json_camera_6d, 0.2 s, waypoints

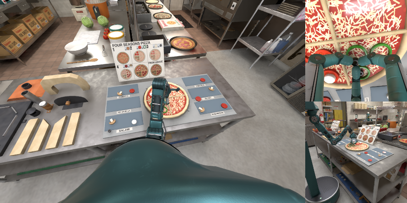R 68 -3 734, 0 57 82, -47 72 -51, 13, tips 0 -16 136, 12 7 137, -13 8 137. Base. Head -10 55. Camera 650, 0 -57 -82
{"arm": {"position": [0.068, -0.003, 0.734], "rotation": [0.885, 0.381, -0.269, -0.466, 0.725, -0.507], "gripper": 0.013, "thumb": [0.000, -0.016, 0.136], "index": [0.012, 0.007, 0.137], "middle": [-0.013, 0.008, 0.137]}, "base": [0.000, 0.000, 0.000], "head": [-0.183, 0.959]}

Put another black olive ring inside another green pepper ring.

{"arm": {"position": [0.072, 0.008, 0.745], "rotation": [0.880, 0.386, -0.277, -0.475, 0.720, -0.506], "gripper": 0.000, "thumb": [0.000, -0.015, 0.136], "index": [0.008, 0.005, 0.135], "middle": [-0.009, 0.005, 0.134]}, "base": [0.000, 0.000, 0.000], "head": [-0.181, 0.959]}
